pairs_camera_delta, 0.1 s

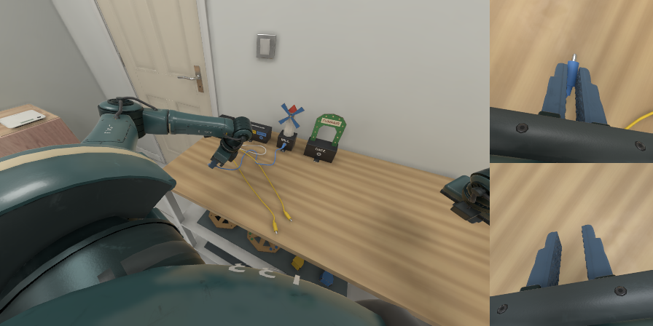R 572 130 422, 57 46 68, 31 64 -70, 24. L -124 3 639, -55 51 66, 26 -65 71, 11. Base. Head 40 42. Camera 495, 0 -74 -67

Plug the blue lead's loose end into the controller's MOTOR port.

R: position x=+0 y=+0 z=+0 rotation rx=+0.0 ry=-0.1 rz=+0.0 | L: position x=+15 y=-15 z=+6 rotation rx=+0.0 ry=+7.0 rz=+6.4 grip=-11
